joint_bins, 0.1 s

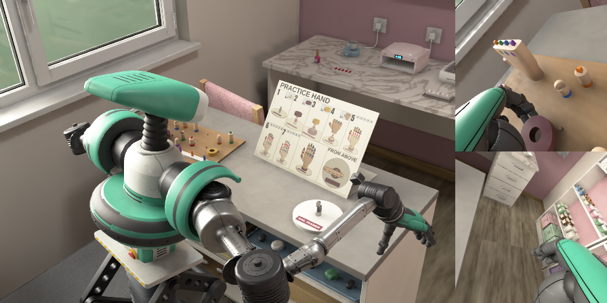R joints 90 115 -73 115 -97 63 -156, 383 -542 170, 1 0 -100, 94 -34 1, 96, tips 15 -12 123, 21 106 124, 4 106 125, -13 107 122, -28 104 102. L joints -8 68 19 107 32 -92 79, 418 572 30, 0 1 -100, -27 -96 -1, 49, tips 15 -7 124, 24 -71 126, 6 -70 125, -10 -40 64, -21 -39 58. Torso joints 237. Base. Camera -523 -998 1037, 54 66 -52, 75 -65 -5

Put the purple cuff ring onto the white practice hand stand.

128 128 128 128 128 128 128 255 128 128 128 128 128 128 128 128 128 128 128 128 128 128 128 131 130 128 135 131 122 128 90 128 128 128 128 128 128 128 128 128 128 128 127 128 128 128 128 128 128 128
